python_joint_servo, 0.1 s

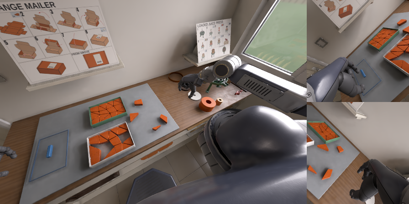R joints 106 96 -84 116 97 -56 2, 381 -379 265, 0 1 -100, 98 17 0, 36, tips 15 11 124, 15 82 125, 6 44 74, -10 40 66, -22 39 60. L joints 105 92 -81 116 94 -60 2, 382 378 264, 0 0 -100, -98 17 0, 22, tips 15 -21 125, 15 -73 126, 6 -43 74, -10 -40 66, -21 -39 60. Torso joints 662. Base. Head -27 50. Camera 100 -36 669, 57 -29 -77, -46 -89 0
right.servo_j([1.842, 1.675, -1.466, 2.031, 1.698, -0.970, 0.030])
right.gripper.move(0.036)
right.move_thumb(0.015, 0.011, 0.124)
right.move_index(0.015, 0.082, 0.125)
right.move_middle(0.006, 0.044, 0.074)
right.move_ring(-0.010, 0.040, 0.066)
right.move_little(-0.022, 0.039, 0.060)
left.servo_j([1.826, 1.598, -1.421, 2.029, 1.641, -1.048, 0.041])
left.gripper.move(0.022)
left.move_thumb(0.015, -0.021, 0.125)
left.move_index(0.015, -0.073, 0.126)
left.move_middle(0.006, -0.043, 0.074)
left.move_ring(-0.010, -0.040, 0.066)
left.move_little(-0.021, -0.039, 0.060)
torso.move(0.662)
base.move(0.000, 0.000, 0.000)
head.move(-0.476, 0.872)

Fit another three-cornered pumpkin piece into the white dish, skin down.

right.servo_j([1.841, 1.677, -1.466, 2.033, 1.697, -0.970, 0.033])
right.move_thumb(0.014, 0.011, 0.124)
right.move_index(0.015, 0.081, 0.125)
right.move_little(-0.021, 0.039, 0.059)
left.servo_j([1.828, 1.595, -1.422, 2.028, 1.641, -1.046, 0.038])
left.move_little(-0.021, -0.040, 0.060)
base.move(0.000, 0.000, -0.015)
